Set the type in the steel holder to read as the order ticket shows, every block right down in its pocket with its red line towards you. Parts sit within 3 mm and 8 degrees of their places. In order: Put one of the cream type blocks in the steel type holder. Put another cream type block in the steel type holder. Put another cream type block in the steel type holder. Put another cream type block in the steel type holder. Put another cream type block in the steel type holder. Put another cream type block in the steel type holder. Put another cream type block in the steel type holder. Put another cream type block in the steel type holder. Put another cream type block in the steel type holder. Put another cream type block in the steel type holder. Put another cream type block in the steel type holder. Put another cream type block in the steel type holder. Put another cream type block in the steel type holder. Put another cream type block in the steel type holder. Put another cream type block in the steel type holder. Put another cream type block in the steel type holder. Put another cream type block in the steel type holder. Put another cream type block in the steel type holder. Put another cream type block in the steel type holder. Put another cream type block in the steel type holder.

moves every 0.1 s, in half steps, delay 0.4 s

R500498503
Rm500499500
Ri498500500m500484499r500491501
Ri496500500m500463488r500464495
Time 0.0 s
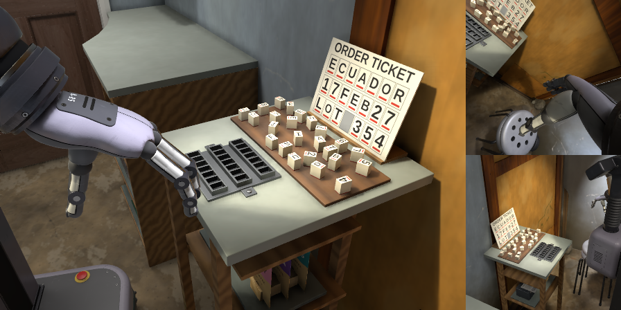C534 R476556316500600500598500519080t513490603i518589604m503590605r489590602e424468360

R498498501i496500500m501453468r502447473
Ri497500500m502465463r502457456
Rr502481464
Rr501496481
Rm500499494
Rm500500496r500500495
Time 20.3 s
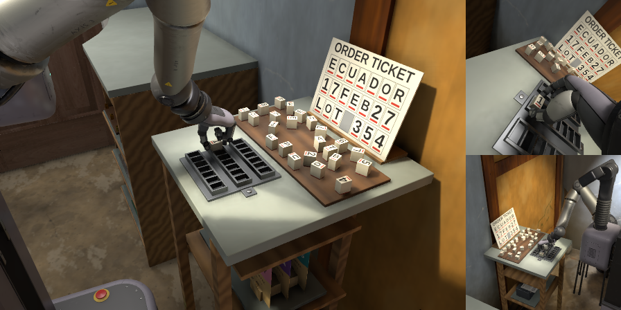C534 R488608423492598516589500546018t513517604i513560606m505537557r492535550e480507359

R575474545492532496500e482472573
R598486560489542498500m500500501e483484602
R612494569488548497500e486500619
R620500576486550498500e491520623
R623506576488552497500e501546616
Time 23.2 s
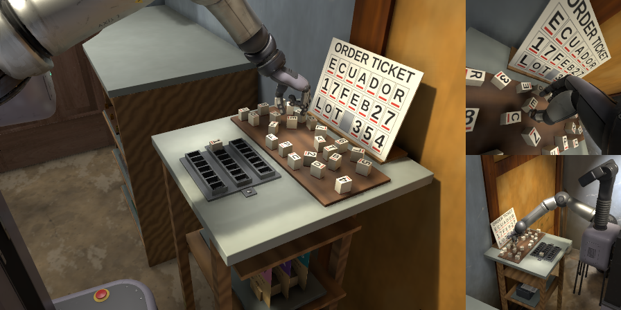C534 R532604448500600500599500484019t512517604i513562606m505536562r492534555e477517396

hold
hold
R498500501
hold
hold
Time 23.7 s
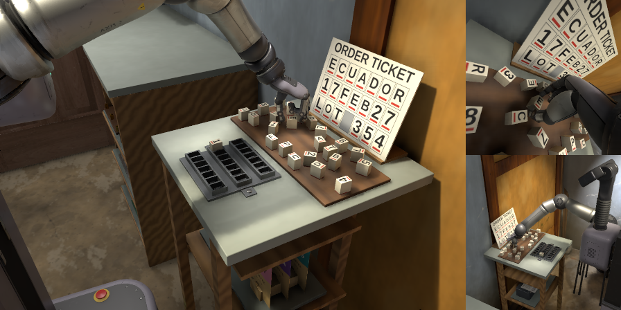C534 R532608448500600500599500484019t512517604i513562606m505536562r492534555e478520397

hold
Rt500508500i500494500
Rt500511500
Rt500505500i500494500
Ri500496500
R497492500t500502499i500494498m500500499
R497482500t501505498i501493498m500500497r500500498
R497466500t501508498
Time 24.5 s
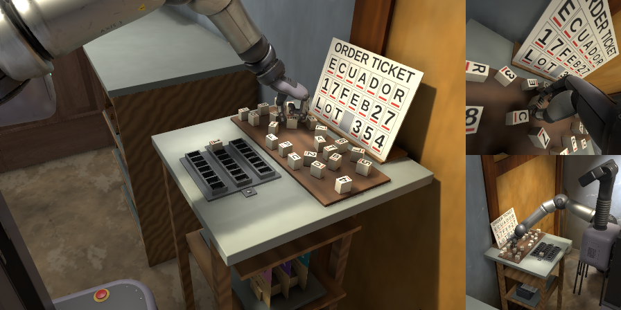C534 R532608448500600500599500484011t512524605i513558606m505536562r492534555e478520397

R496452498m500500497r500500498
R484444492499492498500t500507499m500500497r500500498
R468446484499484498500i500494499r500500498
R442460468499468498500
R416476453500454500500t501506499m500501498r500501498
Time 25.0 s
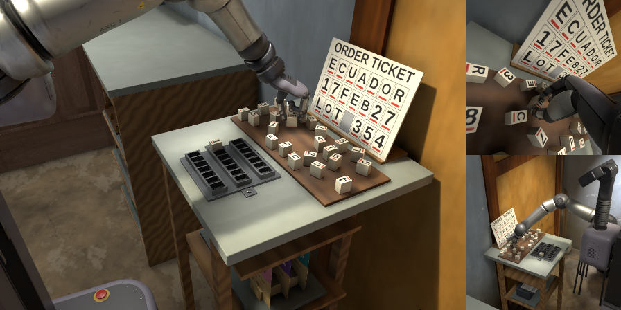C534 R532605448500600500599500484010t513523604i513555605m505536560r492534553e477518396

R391492439500442500500
R378504431498434501500
R376512432498436501500
R388516438500442503500
R414514454500456503500
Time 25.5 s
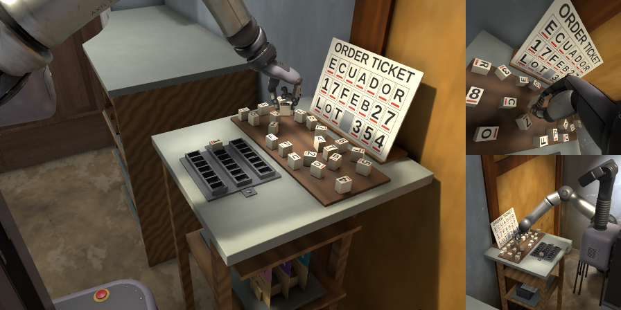C534 R523597443501600500600499502010t512523605i512556606m505537556r492535551e474503387

R442510471500470503500
R468506486498482501500
hold
hold
hold
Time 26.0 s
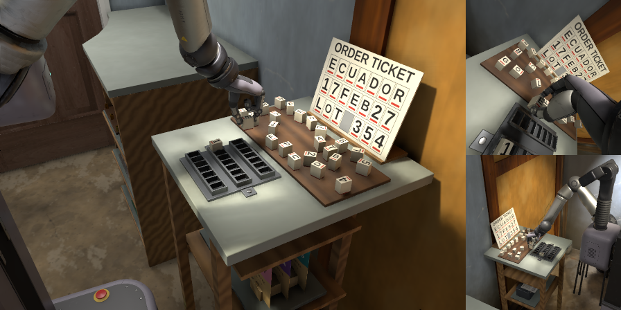C534 R502599430501600500592499540011t513523605i512556606m505538555r492535550e472496374

hold
hold
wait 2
R501500502
hold
hold
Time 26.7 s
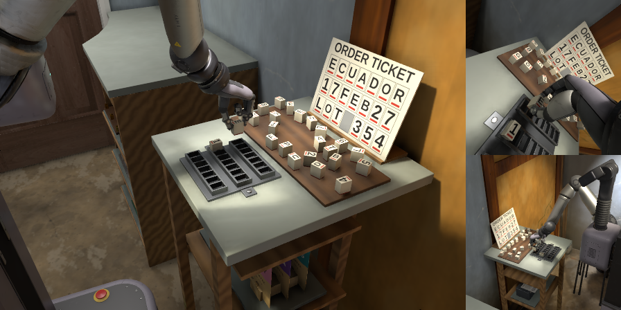C534 R499600429500600500589500545011t513523605i512556606m505538555r492535550e472496373

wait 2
R497502500
R497508500
R497518500t499506498
R498526501
R498530501
R498532501
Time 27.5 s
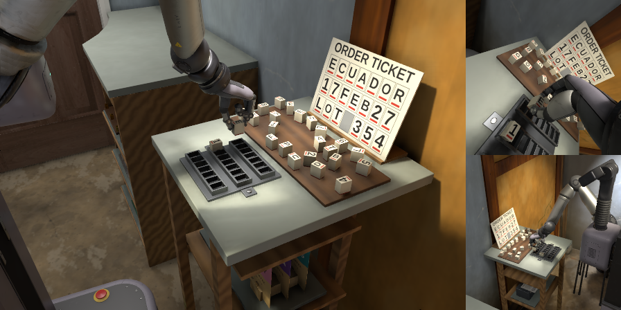C534 R499600429500600500589500545011t513523605i512556606m505538555r492535550e473496374

R498530501
R500526500
R500518500
R500512500
hold
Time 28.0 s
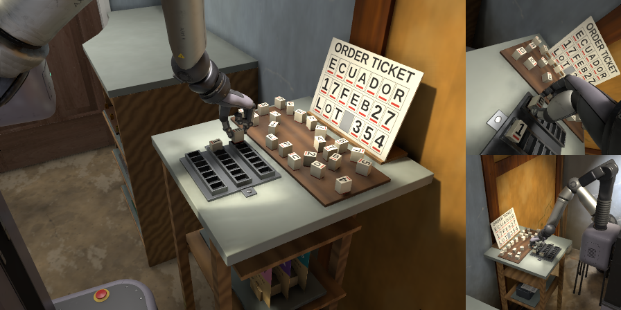C534 R499606429500600500589500545011t511523604i512556606m505538555r492535550e476501375

R498504501
hold
hold
Rt501505499i501495499
Rt500502500i500498500
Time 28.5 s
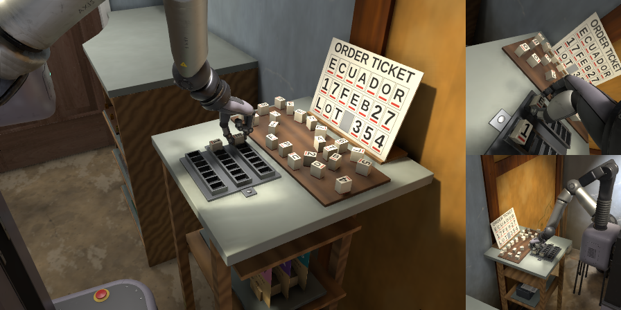C534 R499609429500600500589500545011t512523604i512555606m505538555r492535550e478503375

Rt500499500i500501500
R498500501t500498500i500502500
R498492501t500497500i500503500
R498482501t500496500i500504500
R498466501t500495500i500506500m500500502r500499502
R500454503502504499500t501496500m500499504r500499504
R508450511503518500500m500499505r500499504
R519454523506538501500m500500504r500500503e475474523
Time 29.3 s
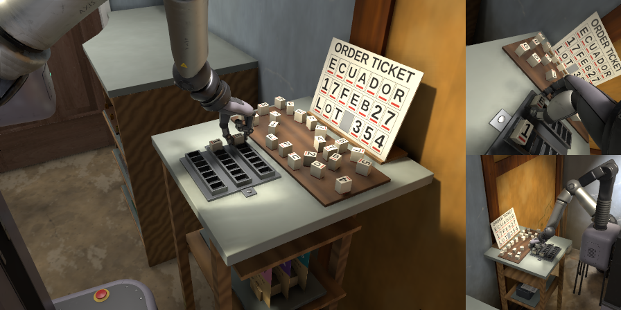C534 R499609429500600500589500545015t512520604i513558606m505538555r492535550e477503375

R536468538507564502500m500500503r500500502e482494550
R548482552511588502500
R556494560514606502500
R558502566514616499500
R560508568515622497500
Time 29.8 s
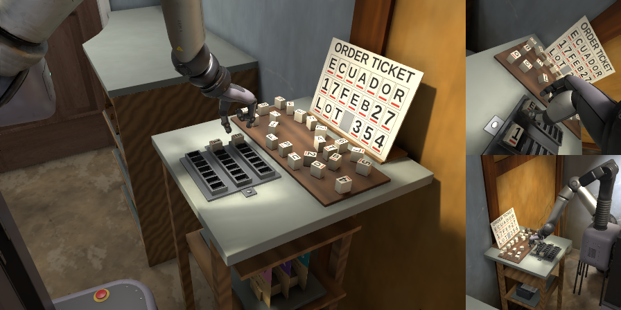C534 R501600431500600502594499534021t512516604i513564606m505537561r492534554e472497378

R557514568514622495500
R552516564512612493500
R544516557511598495500
R533512542508574494500
R522508526506550495500
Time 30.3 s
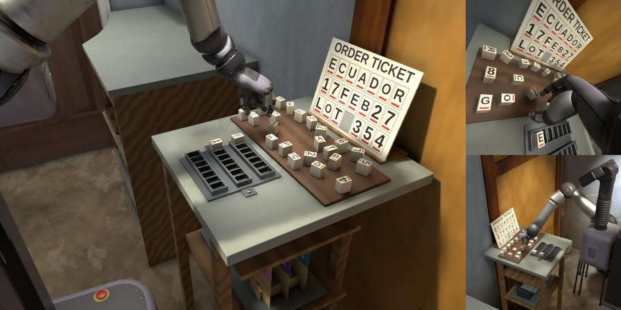C534 R514600443505599509592499462021t512516604i513564606m505537562r492534555e473509396

R512502513
R505500506500512497500
R501498502
hold
hold
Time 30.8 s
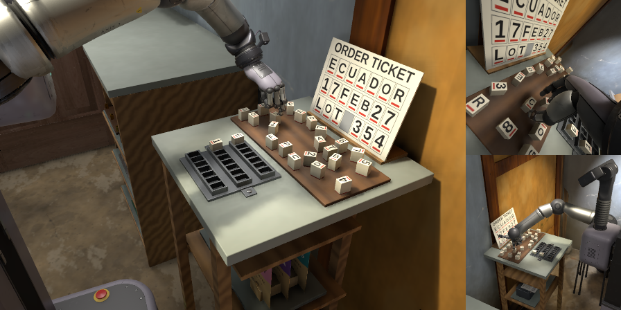C534 R522603453514599510557500418021t512516604i513564606m505537562r492534555e472526408

hold
hold
hold
R497498500
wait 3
R498506501
R498514501
R498522501500498500500e505518496
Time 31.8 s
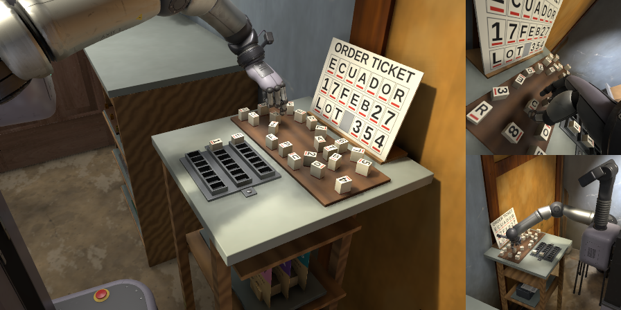C534 R522603453515598509554500416021t512516604i513564606m505537562r492534555e472527409

R497524500e509522496
R497522500
R499516498
hold
hold
hold
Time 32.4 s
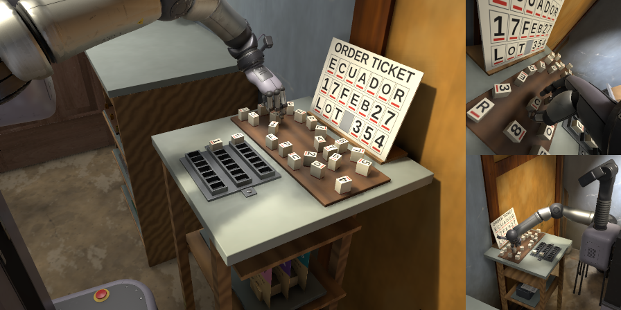C534 R522606453515599509555500416021t512516604i513564606m505537562r492534555e473530408

R498500501
hold
hold
hold
Rt500508500i500490499
Rt500511500i500487499
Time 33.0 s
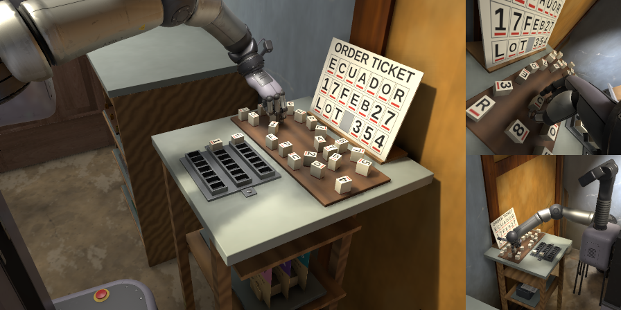C534 R522608453515598509555500416021t512516604i513564606m505537562r492534555e473531408

Rt500502500i500496499
R497496500t501504499i501495499m500500499r500500499
R497490500m500500497r500500497
R499482498t501505499
R499466498t500505499m500500497
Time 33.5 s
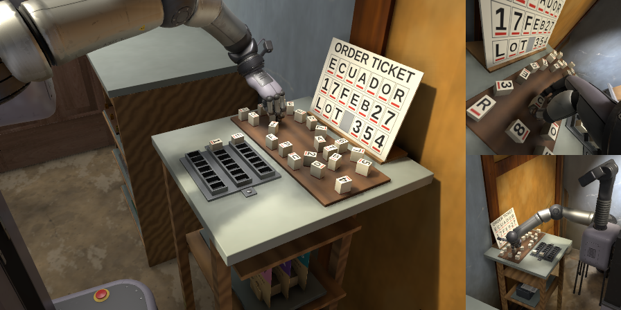C534 R522608454515598509555500416012t512522605i512556605m505537562r492534555e473531408

R498452497502498499500i500495499m500500497r500500498
R493444490502488499500r500500498
R485446479500472500500m500500498
R474460462500444500500
R461476444500420500500r500501499
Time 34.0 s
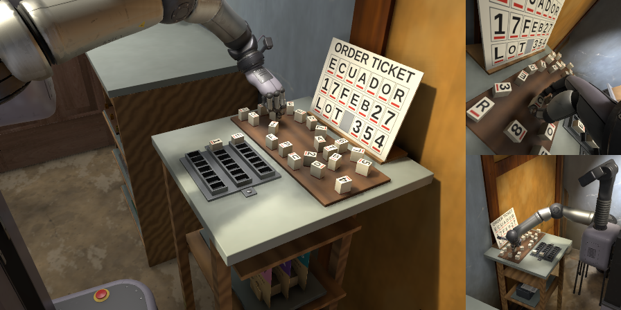C534 R522604453515598510555500417011t513522604i513555605m506537558r492534552e473528408

R450490425500396500500
R440498415498382501500
R432506411498374501500
R429512410497372502500
R433516418498380504500
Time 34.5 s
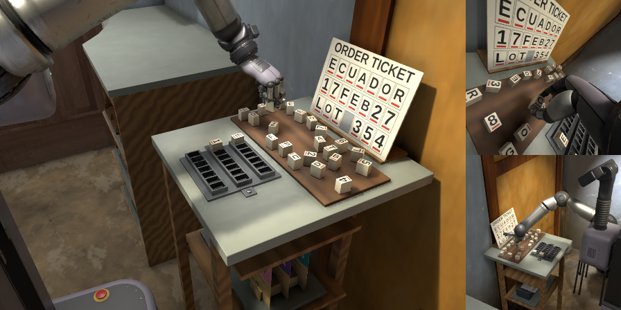C534 R518597446511598515582499443011t513522604i513555605m506537556r492535550e475510394

R438516429500394503500
R452512448498420501500
R468508466500446500500
R483504483
hold
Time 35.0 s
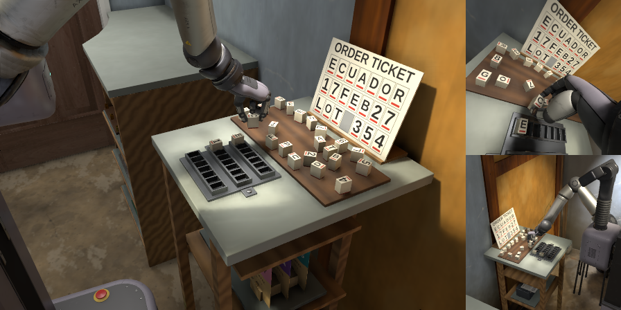C534 R505599429496598517597500523011t513522604i513555605m506537556r492535550e476499367

R497500500500496500500
hold
hold
hold
hold
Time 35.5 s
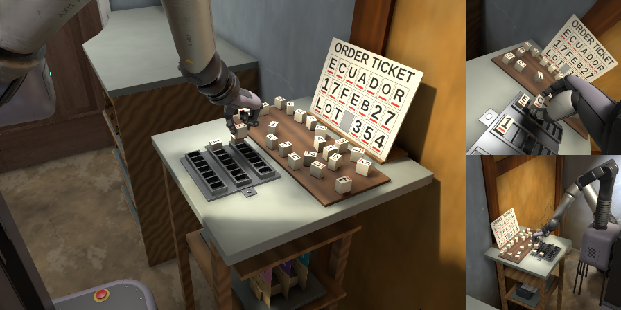C534 R501600424492598516589500545011t513522604i513555605m506537556r492535550e476500358

hold
R500500503
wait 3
R501502502
R501508502
R501518502
R498526501
R498530501
R498532501
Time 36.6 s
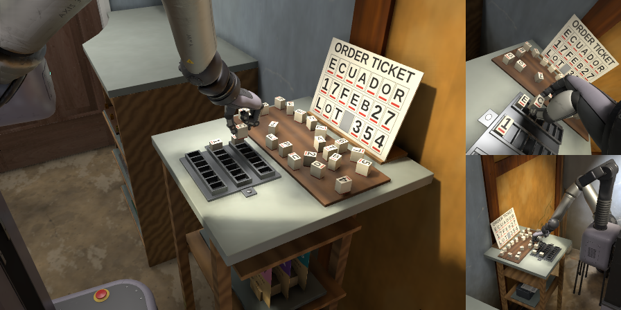C534 R502600425492598516589500545011t513522604i513555605m506537556r492535550e477501358

R500528503
R498526501
R498520501
R498514501
hold
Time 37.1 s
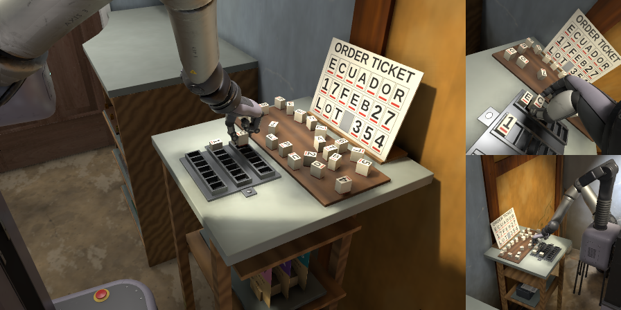C534 R502606425492598516589500545011t513522604i513555605m506537556r492535550e480506359

hold
hold
Rt500504499i501497499
Rt500501500i500499500
Rt500499500i500501500
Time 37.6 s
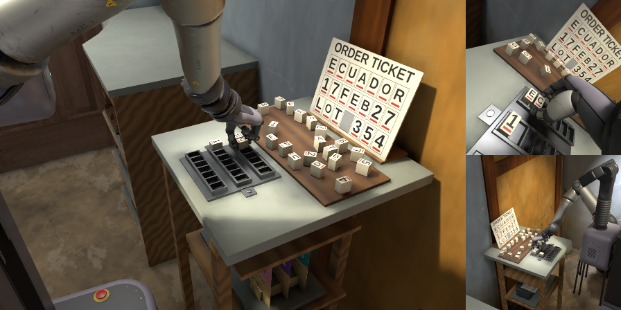C534 R502609425492598516589500545011t513522604i513555605m506537556r492535550e481508359

R498500501t500498500i500502500
R498492501t500497500i500503500
R498482501t500496500i500504500
R498466501t500498500i500504500m500500501r500500501e484472495
R502452499497504500500i500503500m500500504r500499503e476460498
R510448493497520500500m500500505r500499504e470452507
R519452486494540499500t500499500r500499504
R537468476493570498500m500500503
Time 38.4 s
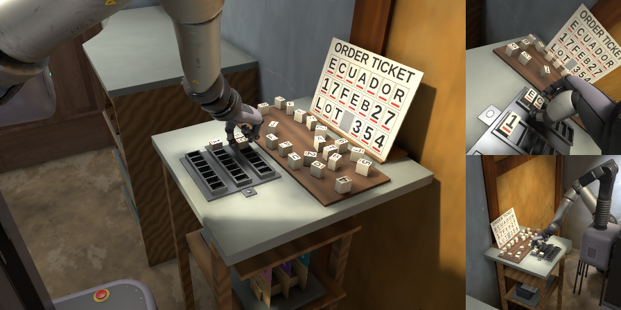C534 R502607425492598516589500545018t512518604i513560605m506537556r492535550e480507359

R550482466489594498500
R562494460487614499500r500500501e491492576
R569500455486624501500e502512578
R570506454485630503500e515534568
R569512452486628508500
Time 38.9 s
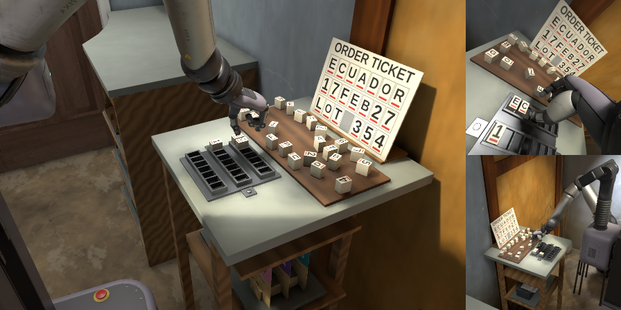C534 R507599421498599514599500515019t512517604i513561605m506536562r492534555e475498364

R563516457489620508500
R553518461491606509500
R539514472493578508500
R526510481496552505500
R513504491498528504500
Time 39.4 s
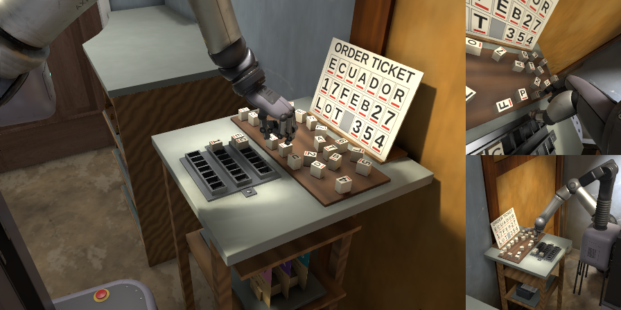C534 R522600411503600504576500435019t512517604i513561605m506536562r492534555e478504377

hold
hold
hold
hold
R497506500499502498500
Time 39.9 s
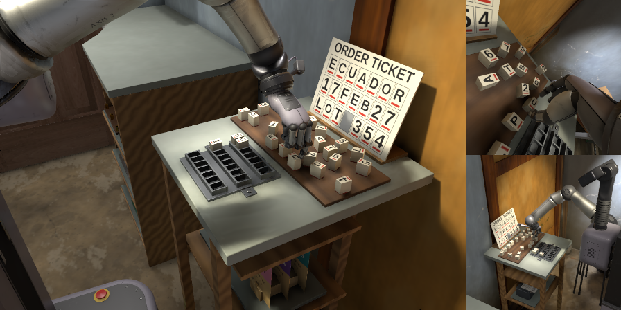C534 R528603407500600500547500412019t512517604i513561605m506536562r492534555e481512380

R497514500
R497524500
R498526501502502499500
R498522501
R497516500
hold
R498504501
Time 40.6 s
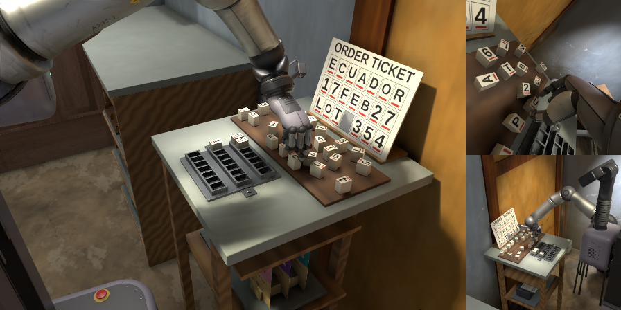C534 R528605407500600500545500411019t512517604i513561605m506536562r492534555e482514381

hold
hold
hold
R497498500
hold
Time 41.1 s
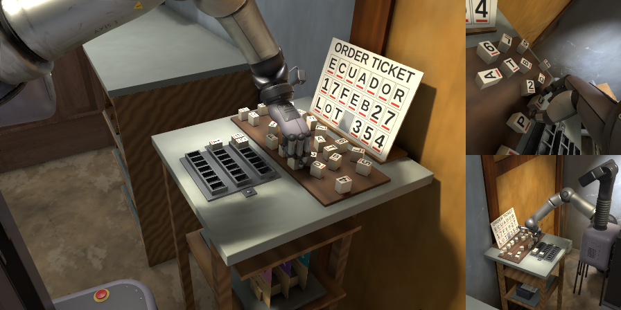C534 R528608407500600500545500411019t512517604i513561605m506536562r492534555e482516382

Rt500508500i500492500
Rt500502500i500498500
Rt501506499i501495499m500500498r500500498
Rt500503500i500495500m499500500r499500500
R498494501i500496500
R498486501t500501500i500499500m500500501r500500501
R498474501t501504499i501497499m500500498r500501498
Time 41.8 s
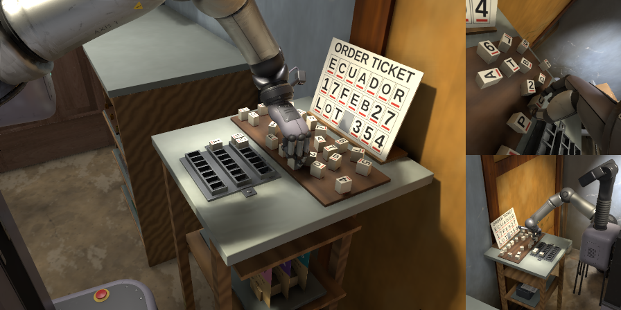C534 R528608407500600500545500411013t512521604i513557605m506536562r492534555e482516382

R498458501r501500497
R494448502499494498500t500506499i500494499m500500497
R489446505499484498500m500500497r500500498
R478454511498464501500r500500498
R467468519498442501500m500500498
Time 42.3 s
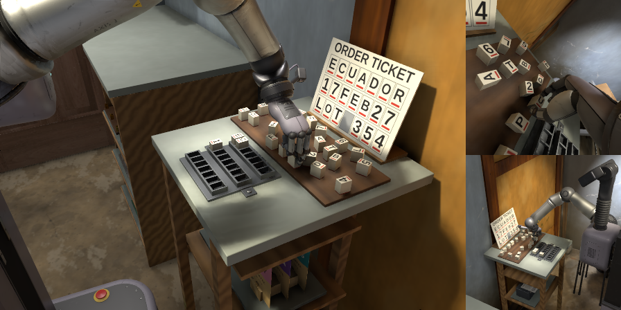C534 R528605407500600500545500411011t513522604i513556605m505536560r491534553e482514381

R456482525498420501500m500500498r500501498
R447490529500404500500e473446473
R441496531500394500500
R438500533500390500500
R436504534500388500500
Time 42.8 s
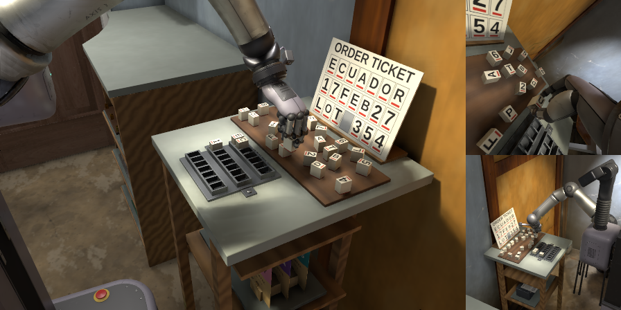C534 R524597410500600500567500426011t512523604i513555605m505537557r492534551e478505377

R438508533500388500500
R439512532500394500500
R444514529500402500500
R455512523498422501500
R469508518500444500500
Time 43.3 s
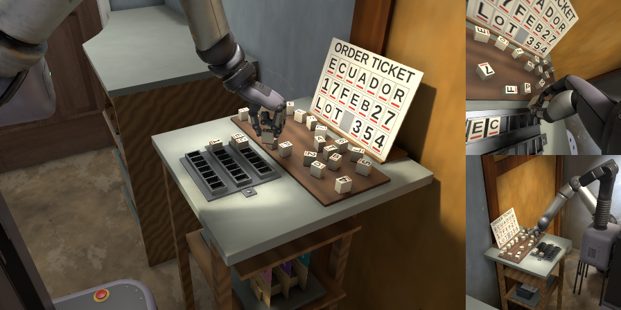C534 R512598416501600500600499491010t512523604i512555605m505536556r492535550e474497370

R481504511500466500500
hold
hold
hold
hold
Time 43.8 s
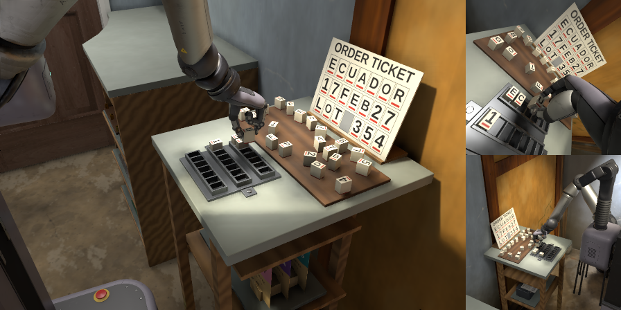C534 R504600420500600500591500542010t512523604i512555605m505536556r492535550e474497364

R500504500e505508494
R500508500e508512494
R500518500e514520495
R500524500
R498530501
R498532501
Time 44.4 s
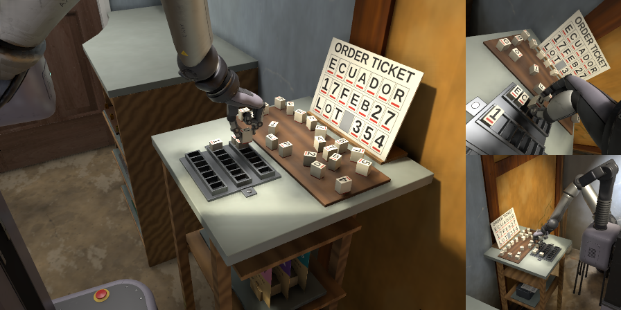C534 R504601420500600500590500544010t512523604i512555605m505536556r492535550e475498363

R498530501
R498526501
R498520501
R498512501
hold
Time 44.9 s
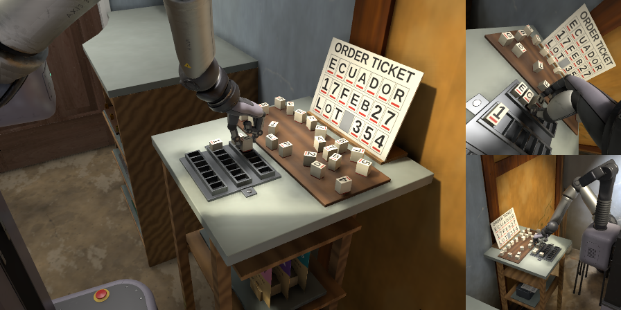C534 R504606420500600500590500544010t512523604i512555605m505536556r492535550e478503364

hold
R498502501
hold
hold
Rt500503499i501497499
Rt500501500i500500501
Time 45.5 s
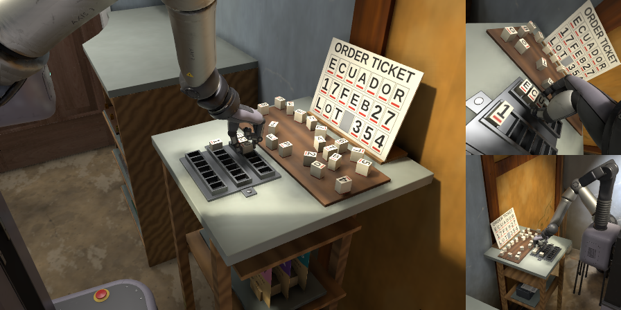C534 R504609420501600500590499544011t512522604i513555605m505536556r492535550e480505364

Rt500498500i500502500
Rt500497500i500503500
R498492501t500496500i500504499
R498482501t500494500i500507500m500500502r500500501
R498464501500498500500t501496500i500505500m500500504r500499503
R502452499498494501500m500500505r500499504
R512448493497480500500r500499504
R524454485496460498500m500500502
R542468477495432496500m500500501r500500502
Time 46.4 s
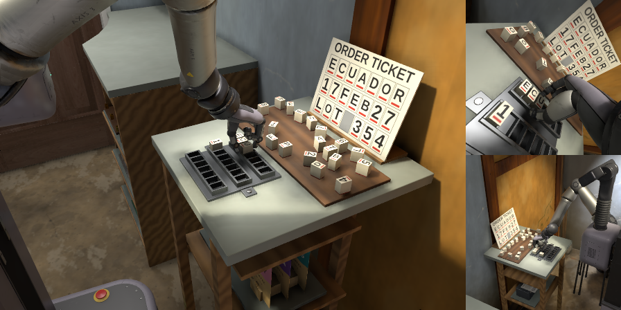C534 R504608420500600500590500544019t512517604i513562605m505536557r492535550e478503364

R558482468494408495500m500500501
R569492459494388492500
R573498454495378489500
R575502447495372489500e531556455
R576504445496370488500e539570472
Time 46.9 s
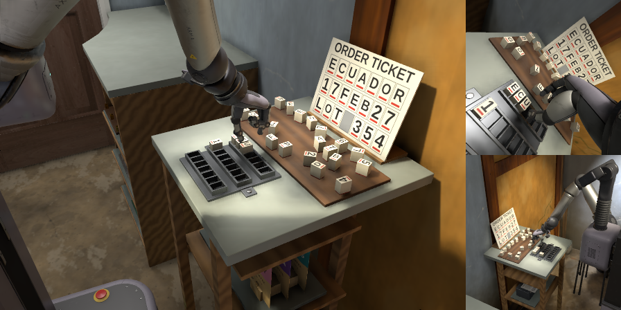C534 R508599418501600498576500565021t513516604i513564606m505536562r492534555e474497359

R576508445498370487500
R575512447501372487500
R569516452502382489500
R561516455503398490500
R545512467504424495500
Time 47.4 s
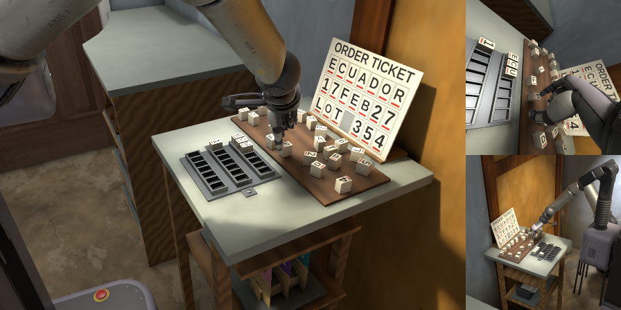C534 R524599409510600500502500600021t513516604i513564606m505536562r492534555e480508351

R529506479502448496500
R515502489
hold
R500498500500496500500
hold
